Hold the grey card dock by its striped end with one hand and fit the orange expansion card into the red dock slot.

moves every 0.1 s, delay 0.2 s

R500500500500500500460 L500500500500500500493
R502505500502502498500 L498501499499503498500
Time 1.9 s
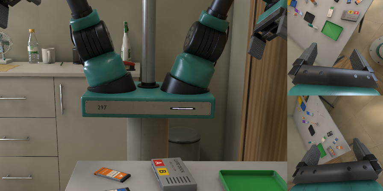C513 R436497423512574434419546537094 L574516451462572441466549581094

R506513500504504494500 L495504496498509496500
R512525501508507489500 L491508493497517492500
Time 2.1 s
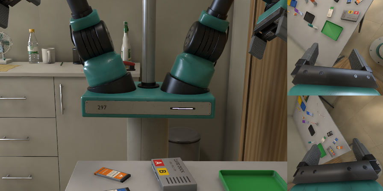C513 R436497424512574434420546538087 L574516451462572441467549581087

R517537502513512485500 L486511491496525488500
R520545501515515482500 L483513488495530487500
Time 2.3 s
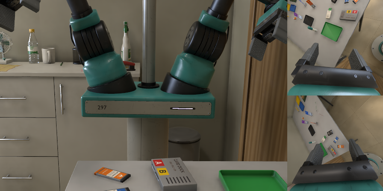C513 R437501424514576437424549543069 L573517450460572443477552582087

R522548502516517481500 L483513488493532487500
R523550502517519480500 L483514487492534487500
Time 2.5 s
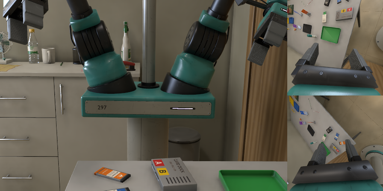C513 R442510424518581444436553555054 L569520448456574450500556583087

R523549502518521480500 L482514488492535488500
R524551501518522480500 L481515487491536488500
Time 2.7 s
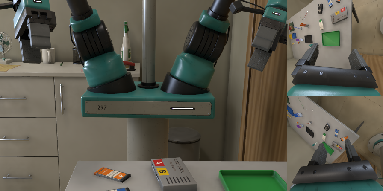C513 R447521424523584451452554570054 L566523445452576457526559576087

R523549502517522480500 L482515487490536490500
R522548502517523481500 L482515487490536491500
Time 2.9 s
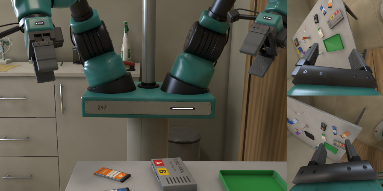C513 R450530425527586457468551580054 L563525443449578464545560566087

R522546502517524481500 L482515487489537492500
R521545501516524482500 L482515487489537493500
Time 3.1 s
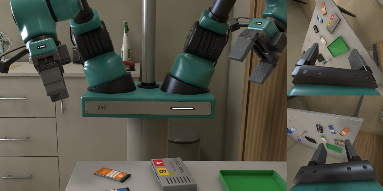C513 R457543425535586463495541591054 L558529439446580475570559540087

R520544500515523483500 L482515487489537494500
R519540501514520486500 L482515487488537495500
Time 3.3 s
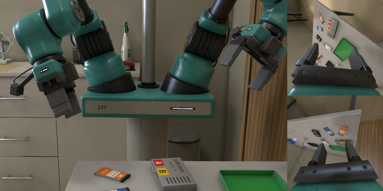C513 R461551425540585466512531594054 L555532437445581482579558520087

R516533501511514490500 L482515487488537496500
R513526501508509493500 L483515487489538497500
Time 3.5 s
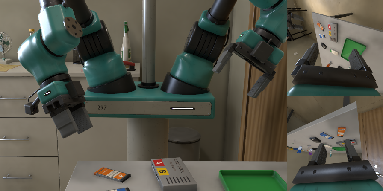C513 R467563425546583469536514592054 L550536433445583493583554485087

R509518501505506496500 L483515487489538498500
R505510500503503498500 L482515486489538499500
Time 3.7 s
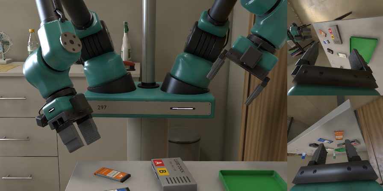C513 R470568425548583470544506589054 L547538431446584499578550463087

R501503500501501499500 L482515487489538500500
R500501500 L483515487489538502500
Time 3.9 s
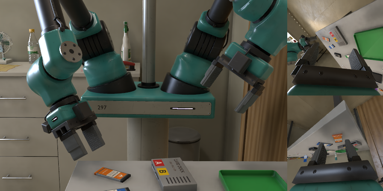C513 R472573426549582472549501587054 L542543427449585510560543432087

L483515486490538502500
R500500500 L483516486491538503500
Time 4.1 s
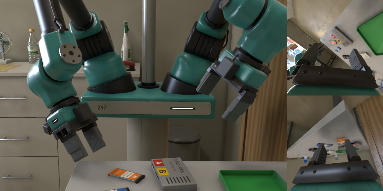C513 R472573425550582472549500587054 L539545425452586516543539418087

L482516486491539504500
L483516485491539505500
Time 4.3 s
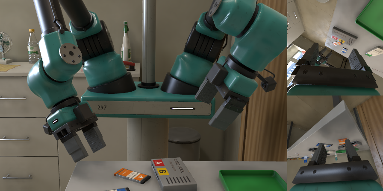C513 R472574425550582472549500587054 L534549421457587525509532406087

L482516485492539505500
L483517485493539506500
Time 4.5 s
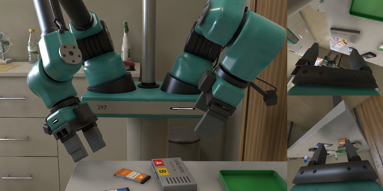C513 R472574425550582472549500587054 L531553418463587532479525406087

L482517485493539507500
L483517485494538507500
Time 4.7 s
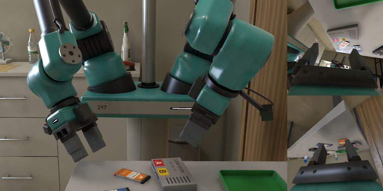C513 R472574425550582472549500587054 L527556415469588537451519415087

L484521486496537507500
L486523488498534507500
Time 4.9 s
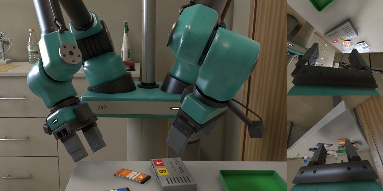C513 R472574425550582472549500587054 L523560411476588541427512433087

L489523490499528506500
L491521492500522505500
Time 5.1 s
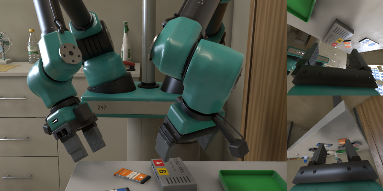C513 R472574425550582472549500587054 L519565408484588545411506456087

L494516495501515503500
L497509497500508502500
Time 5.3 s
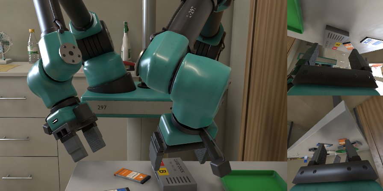C513 R472574425550582472549500587054 L517569406489587548403502475087

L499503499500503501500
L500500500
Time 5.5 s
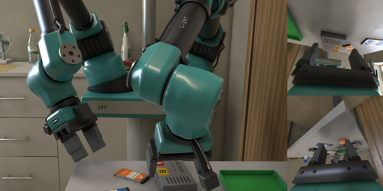C513 R472574425550582472549500587054 L516572405492587550402501483087

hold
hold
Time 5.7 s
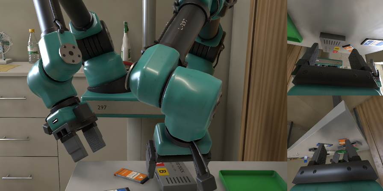C513 R472574425550582472549500587054 L516573405492586550401500485087

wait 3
R509500500
R518500500500501500500
R526500499500502500500
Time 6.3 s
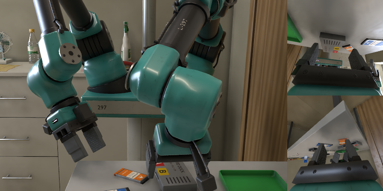C513 R472574425550582472549500587054 L516573405492586550401500485087

R528500499
R524500499500501499500
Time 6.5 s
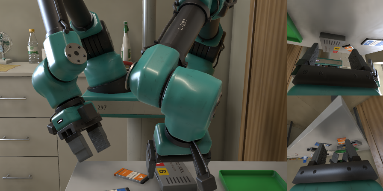C513 R476574425549582471550500587054 L516573405492586550401500485087

R515500500500501499500
R508500500
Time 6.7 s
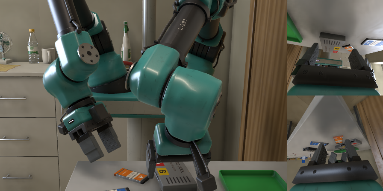C513 R481574425549582471551500586054 L516573405492586550401500485087

hold
hold
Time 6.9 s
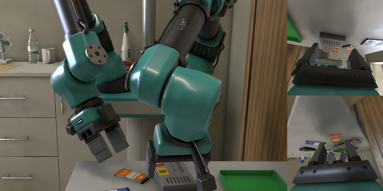C513 R486574425549582471552500586054 L516573405492586550401500485087

hold
hold
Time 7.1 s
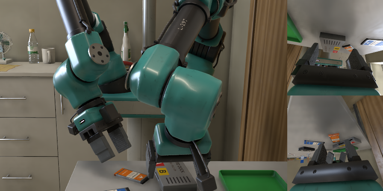C513 R487574425549582470552500586054 L516573405492586550401500485087

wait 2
R505505496
R511510493
R513513492
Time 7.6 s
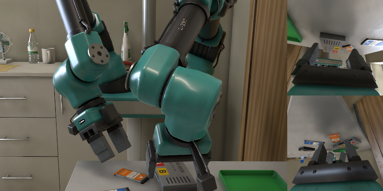C513 R487574425549582470552500586054 L516573405492586550401500485087

R510514494
R505512497
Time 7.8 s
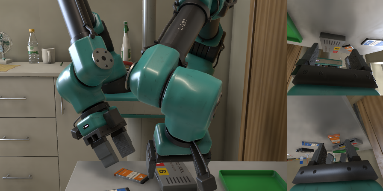C513 R489576423549582471552500586054 L516573405492586550401500485087

R502510499
hold
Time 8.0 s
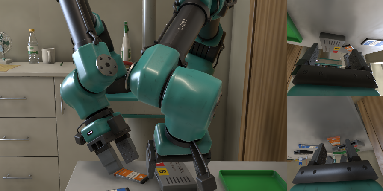C513 R492580422549582471552500586054 L516573405492586550401500485087

hold
R500500500
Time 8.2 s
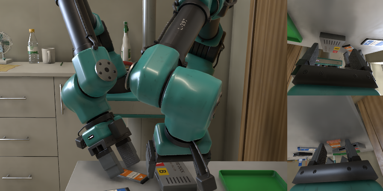C513 R492582422549582470552500586054 L516573405492586550401500485087

hold
R500500500500500500460
R500500500500500500460
R500500500500500500460
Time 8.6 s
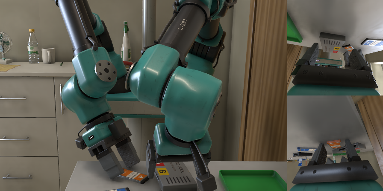C513 R492581422549582470552500586054 L516573405492586550401500485087

R500500500500500500460
hold
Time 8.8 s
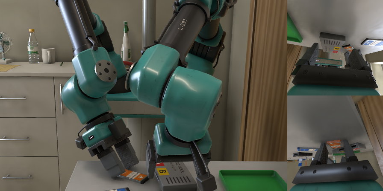C513 R492581422549582470552500586041 L516573405492586550401500485087

hold
hold
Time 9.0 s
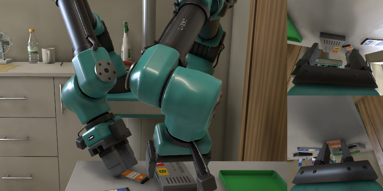C513 R492581422549582470552500586033 L516573405492586550401500485087

hold
R497493502 L502503507
R494485504500498500500 L505506514500499499500
R490478508500494500500 L505510513
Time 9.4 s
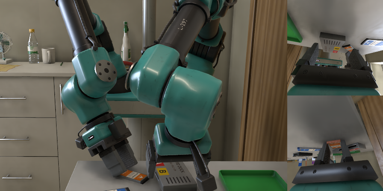C513 R492581422549582471552500586033 L516573406492586550401500485087

R487477512500489500500 L503515509
R486482514500484501500 L501515505
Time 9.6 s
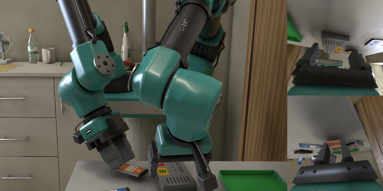C513 R490577423550582472550500587033 L517575409493587550401501484087

R487490514500481501500 L501512502
R488493513500482500500 L501507501
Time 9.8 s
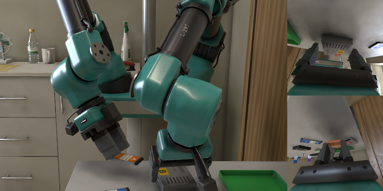C513 R487572426553582476541500591033 L518578411493586550401501484087

R490495511500485500500 L500502500
R493496508500489500500
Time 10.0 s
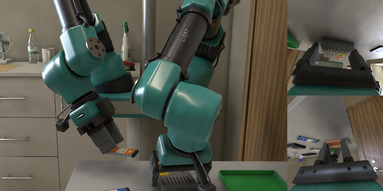C513 R484570429555582484527500596033 L518580411493586550401501484087

R496498504500493500500
R498499502
